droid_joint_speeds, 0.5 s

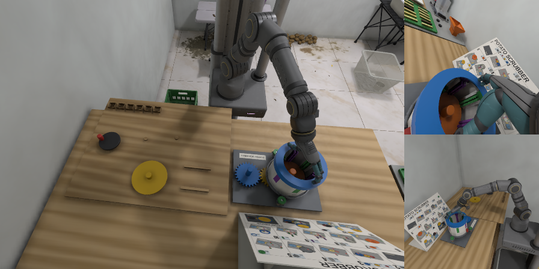R joints -33 18 -14 87 14 40 -15, 534 220 1007, -1 0 -100, 88 48 0, 81, tips 13 -31 89, 18 110 89, 3 108 93. Torso joints 479. Base. Camera 830 -87 1621, -53 -4 -85, -8 100 0

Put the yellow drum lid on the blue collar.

[0.01, -0.04, -0.03, -0.08, -0.04, 0.12, 0.04, 0.00, 0.000, 0.000, 0.000, 0.000, 0.000, 0.000, 0.000, 0.003, 0.000, 0.000, 0.000, 0.000, 0.000]
